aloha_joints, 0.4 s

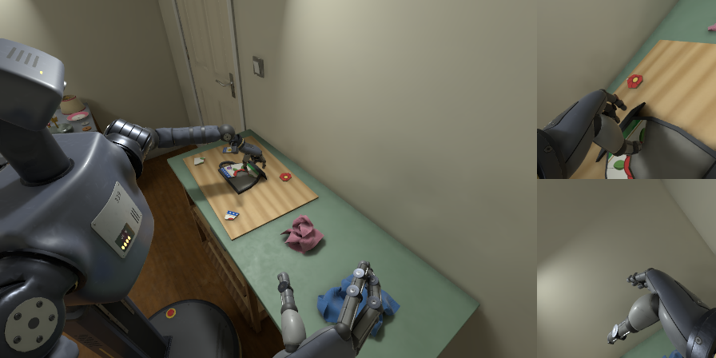R joints 17 28 14 126 -97 49 -135, 498 -191 1255, 23 97 -5, 89 -19 41, 96, tips 15 -12 123, 21 106 124, 4 106 125, -13 107 122, -28 104 102. L joints -36 56 32 98 62 -49 1, 387 577 853, 0 -1 -100, -98 -19 0, 45, tips 15 -6 125, 15 -88 126, 6 -43 75, -10 -40 66, -22 -39 60. Torso joints 735. Camera 425 -370 1594, 2 76 -65, 100 -5 -3
[-0.621, 0.974, 0.552, 1.714, 1.080, -0.852, 0.016, 0.47, 0.015, -0.006, 0.125, 0.015, -0.088, 0.126, 0.006, -0.043, 0.075, -0.010, -0.040, 0.066, -0.022, -0.039, 0.060, 0.299, 0.493, 0.241, 2.195, -1.699, 0.859, -2.364, 1.00, 0.015, -0.012, 0.123, 0.021, 0.106, 0.124, 0.004, 0.106, 0.125, -0.013, 0.107, 0.122, -0.028, 0.104, 0.102, 0.735]

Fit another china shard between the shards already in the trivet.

[-0.310, 0.923, 0.335, 1.735, 0.634, -1.061, 0.673, 0.30, 0.016, -0.021, 0.123, 0.016, -0.072, 0.125, 0.006, -0.043, 0.072, -0.010, -0.040, 0.065, -0.021, -0.039, 0.058, 0.299, 0.493, 0.242, 2.194, -1.698, 0.859, -2.365, 1.00, 0.015, -0.012, 0.123, 0.021, 0.106, 0.124, 0.004, 0.106, 0.125, -0.013, 0.107, 0.122, -0.028, 0.104, 0.102, 0.735]
